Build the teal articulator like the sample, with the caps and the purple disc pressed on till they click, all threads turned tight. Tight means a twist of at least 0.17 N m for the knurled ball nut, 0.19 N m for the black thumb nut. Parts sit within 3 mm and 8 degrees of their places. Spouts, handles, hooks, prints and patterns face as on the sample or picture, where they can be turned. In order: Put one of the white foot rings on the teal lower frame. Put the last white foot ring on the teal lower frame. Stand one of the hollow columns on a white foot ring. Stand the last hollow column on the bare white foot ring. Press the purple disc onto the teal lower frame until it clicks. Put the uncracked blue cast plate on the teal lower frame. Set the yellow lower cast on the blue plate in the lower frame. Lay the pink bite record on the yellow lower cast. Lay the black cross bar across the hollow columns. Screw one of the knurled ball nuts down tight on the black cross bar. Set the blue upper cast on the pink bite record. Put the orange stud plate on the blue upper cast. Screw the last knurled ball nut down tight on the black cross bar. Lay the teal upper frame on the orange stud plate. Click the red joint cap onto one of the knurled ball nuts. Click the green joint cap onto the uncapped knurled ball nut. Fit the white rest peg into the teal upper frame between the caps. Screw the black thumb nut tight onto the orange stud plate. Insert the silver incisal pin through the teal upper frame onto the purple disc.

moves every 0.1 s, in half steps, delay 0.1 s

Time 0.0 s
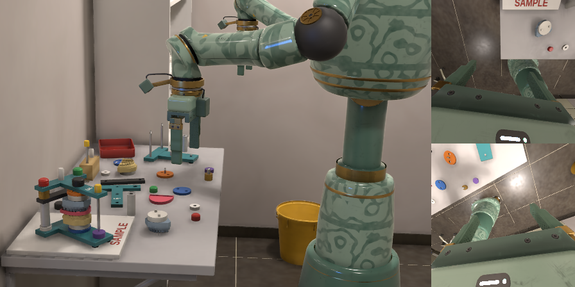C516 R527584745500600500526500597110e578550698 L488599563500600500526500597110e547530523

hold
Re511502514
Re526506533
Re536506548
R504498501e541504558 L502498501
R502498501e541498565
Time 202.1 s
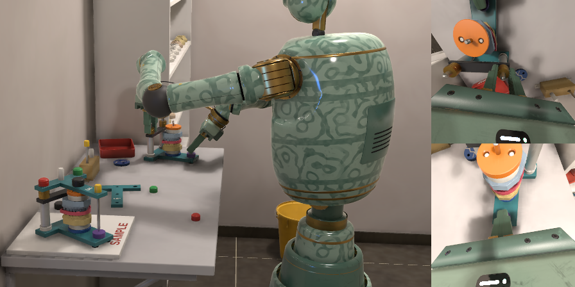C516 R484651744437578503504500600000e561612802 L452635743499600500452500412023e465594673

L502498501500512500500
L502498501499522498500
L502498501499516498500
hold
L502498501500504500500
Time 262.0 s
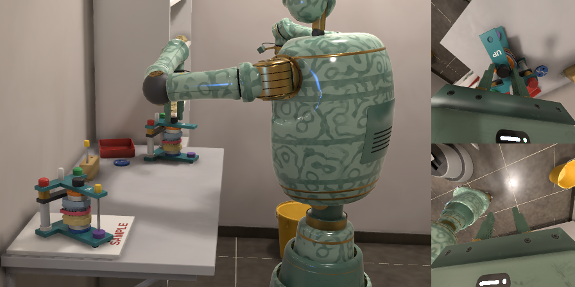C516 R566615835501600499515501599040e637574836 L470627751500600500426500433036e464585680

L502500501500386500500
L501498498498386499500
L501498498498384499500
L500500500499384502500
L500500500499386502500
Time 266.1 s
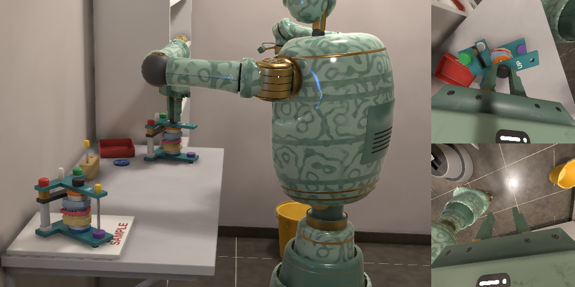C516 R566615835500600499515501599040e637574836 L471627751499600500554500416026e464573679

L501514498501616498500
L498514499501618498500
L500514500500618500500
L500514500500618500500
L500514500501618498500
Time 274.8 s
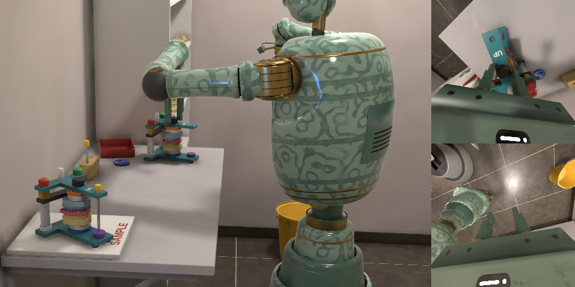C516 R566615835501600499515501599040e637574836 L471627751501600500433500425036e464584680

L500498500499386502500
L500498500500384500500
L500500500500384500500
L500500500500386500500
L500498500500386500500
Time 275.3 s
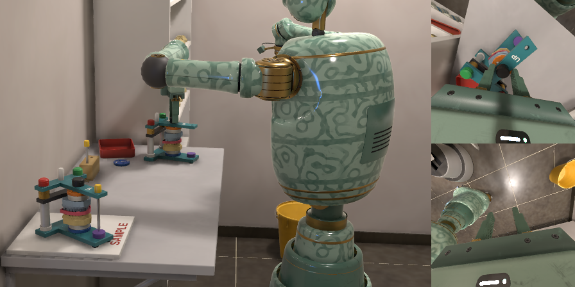C516 R566615835501600499515501599040e637574836 L470627751500600500535500406036e464574679

L500498500500386500500
L500498500500386500500
L501500498500386500500
L501500498498386499500
L501498498498386499500
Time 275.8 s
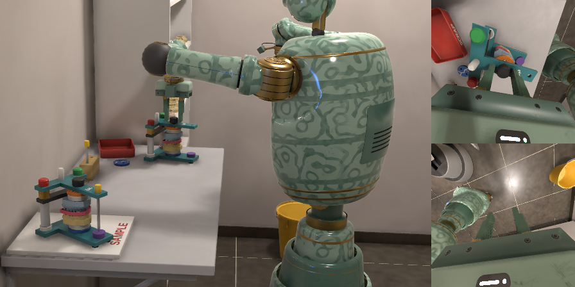C516 R566615835501600499515501599040e637574836 L470627751500600500599500487036e464566679

L500498500500384500500
L500500500500384500500
L501500498500386500500
L501498498499386502500
L501498498499386502500
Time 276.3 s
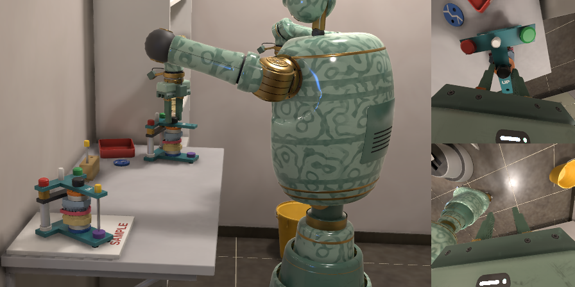C516 R566615835501600499515501599040e637574836 L470627751500600500557500582036e466557680

L501498498500392500500
L501498498500426500500
L499498498500464500464
L500500500500486500500
hold
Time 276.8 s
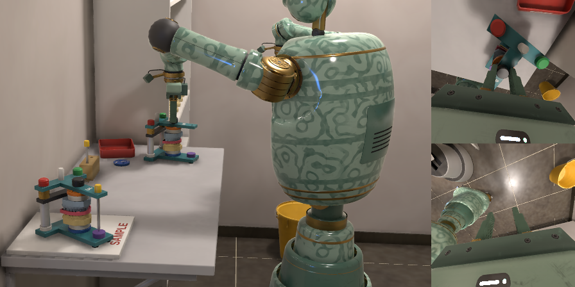C516 R566615835501600499515501599040e637574836 L470627751500600500492500600026e468550682

hold
hold
L501506498
L501512498
hold
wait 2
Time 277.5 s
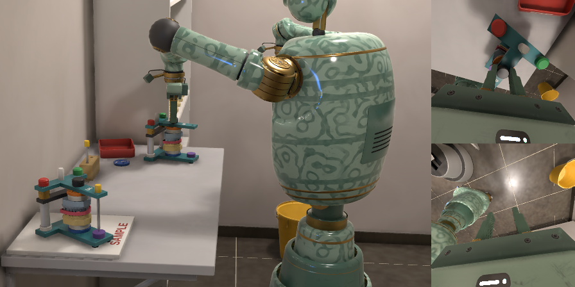C516 R566615835500600499515501599040e637574836 L470627751500600500491500600026e468550682

L500512500501550498500
L500512500501598498500
L500512500501614498500
L500512500501616498500
L502512499501618498500
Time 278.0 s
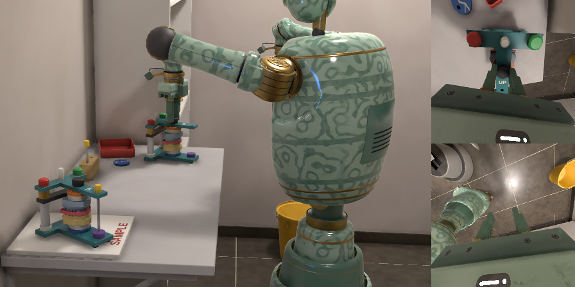C516 R566615835501600499515501599040e637574836 L470627751500600500556500583026e466556681

L502512499501618498500
L502512499499618498500
L501512498498618499500
L501512498501618498500
L501512498501618498500
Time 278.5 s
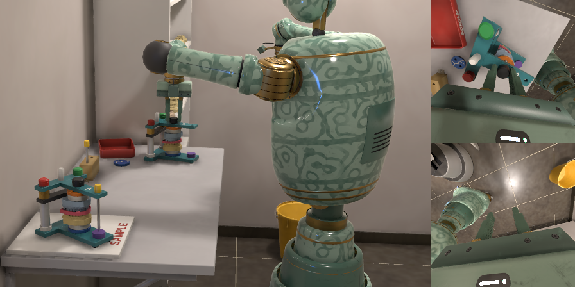C516 R566615835500600499515501599040e637574836 L470627751499600500599501488026e464565680

L501512498498616499500
L501512498498616499500
L501512498500618500500
L499512498500618500500
L499512498500618500500
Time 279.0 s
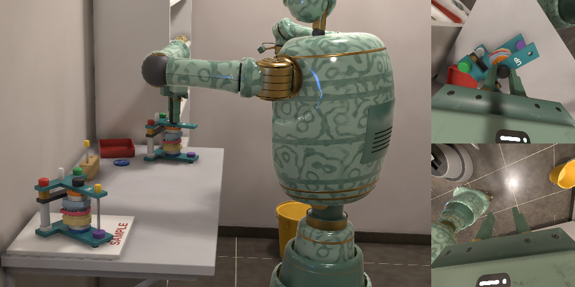C516 R566615835500600499515501599040e637574836 L471627751499600500535501406026e464574679

L499512498500618500500
L499512498500618500500
L499512498500616500500
L500512500500616500500
L500512500500618500500
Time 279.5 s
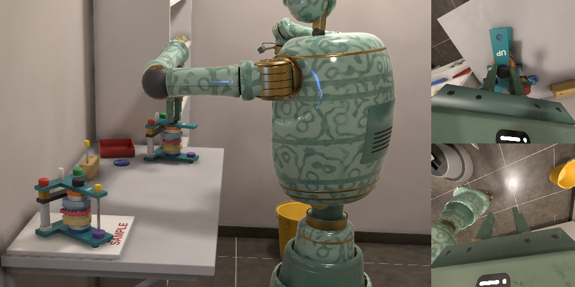C516 R566615835500600499515501599040e637574836 L471627751500600501433501426026e464582679

L498512499500618500500
L498512499500610500500
L500512500500576500500
L500510500500538500500
L500506500
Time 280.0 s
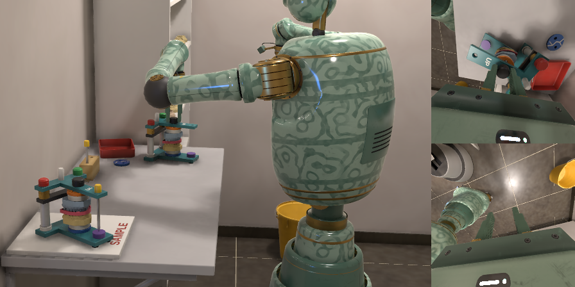C516 R566615835500600499515501599040e637574836 L470628751500600500400500505026e465589680

L500500500500498500510
L500498500
hold
hold
L501498498502492501500
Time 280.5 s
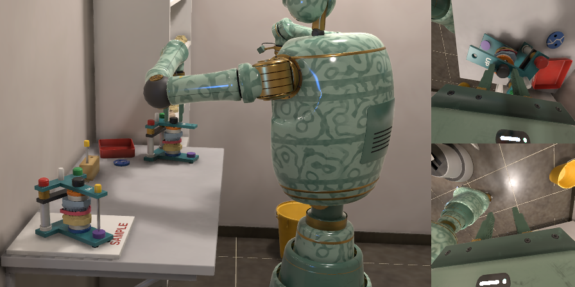C516 R566615835501600499515501599040e637574836 L470627751500600500400500505036e465589680

L501500498500452500500
L502500499500410500500
L502500501500390500500
L500498500500384500500
L500498500500384500500
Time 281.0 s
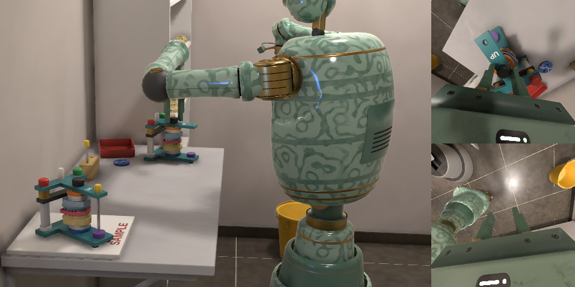C516 R566615835501600499515501599040e637574836 L470627751500600501419500442036e464584679

L501500498500386500500
L502500499500386500500
L502498501498384499500
L500498500498384499500
L500500500499386502500
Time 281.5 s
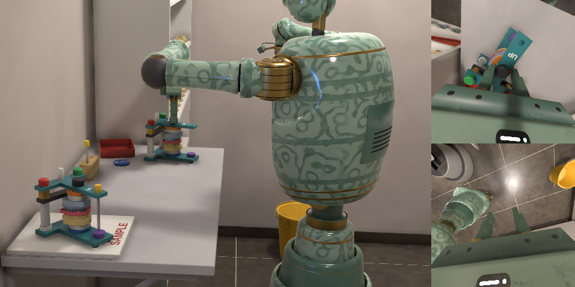C516 R566615835501600499515501599040e637574836 L470627751500600500515500401036e464575679

L500500500499386502500
L500498500500386500500
L500498500500386500500
L501500498500384500500
L501500498500384500500
